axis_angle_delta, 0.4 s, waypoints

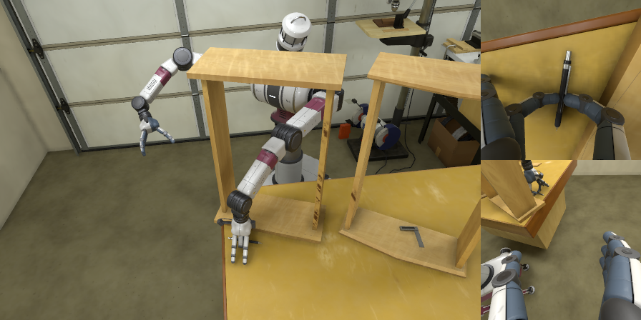R 635 -343 180, 30 78 -55, 92 -40 -6, 126, tips 0 -75 145, 23 74 147, 0 74 147, -23 74 147. L 705 250 1, 0 1 -100, -86 -51 0, 5, tips 0 13 129, 23 -103 129, 0 -9 131, -23 -102 129. Camera 1290 853 1137, -54 -54 -64, -66 75 -7

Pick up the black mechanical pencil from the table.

right position: 0.0 0.0 0.0; rotation: 0.37 0.70 -0.60 0.1
left position: 0.0 0.0 0.2; rotation: -0.57 -0.62 0.53 0.9; gripper: 0.0; thumb: 0.0 -1.1 -0.7; index: 0.0 0.9 0.8; middle: 0.0 1.7 -1.1; ring: 0.0 0.9 0.7
